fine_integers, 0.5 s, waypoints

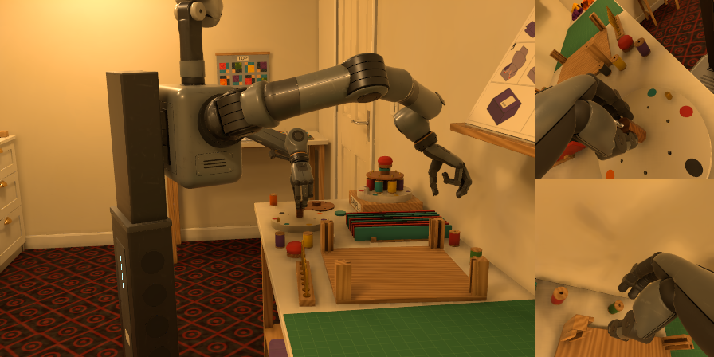R 658 -295 184, 0 0 -100, 70 -71 0, 44, tips 16 17 124, 26 77 125, 6 77 125, -13 40 67. L 451 160 71, 0 0 -100, 28 96 0, 17, tips 17 -29 123, 25 -63 124, 6 -62 124, -13 -40 63. Base. Camera -427 -1402 560, 43 88 -22, 90 -44 -2
65840,-29456,18373,29036,11916,-72,4404,1649,1657,12389,2627,7693,12484,560,7730,12485,-1309,4010,6660,45132,16026,7146,-4464,-31083,15,1686,1692,-2890,12318,2493,-6253,12416,560,-6200,12429,-1321,-4043,6253,0,0,0

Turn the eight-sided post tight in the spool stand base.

65826,-29611,18360,29049,11919,-71,4426,1659,1637,12390,2671,7664,12491,560,7698,12465,-1308,4007,6594,45132,16026,7146,-20352,-23893,26,215,2088,-6122,10916,2392,-4742,11803,560,-4690,11727,-1327,-4145,5765,18,0,-2
